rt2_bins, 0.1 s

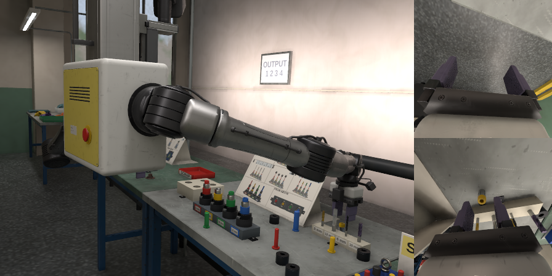R 675 -324 69, 0 0 -100, -17 -99 0, 42. L 257 369 118, 0 0 -100, 0 -100 0, 94. Base. Camera -395 -918 458, 62 78 -13, 78 -62 4

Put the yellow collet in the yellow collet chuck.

0 128 128 127 128 128 128 141 128 128 128 128 128 128 0 128 128 128
